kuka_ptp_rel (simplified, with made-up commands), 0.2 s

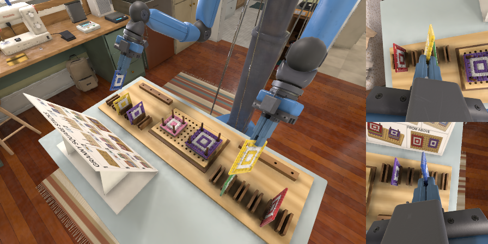R joints 18 7 115 9 -84 -36, 579 -324 217, 62 -4 -79, 27 -93 25, 6. L joints 3 6 123 -1 -90 -24, 572 254 244, 62 3 -78, -27 -93 -25, 6. Torso joints 804. Base. Camera 891 278 634, -48 -43 -77, -64 76 -2

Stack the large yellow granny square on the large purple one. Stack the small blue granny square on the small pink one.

R: PTP_REL {A1 -2.71, A2 -5.62, A3 3.71, A4 -0.15, A5 7.99, A6 -4.30}
R: GRIP(0.0)
L: PTP_REL {A1 -2.80, A2 -5.02, A3 2.70, A4 -1.93, A5 7.86, A6 -3.38}
L: GRIP(0.0)
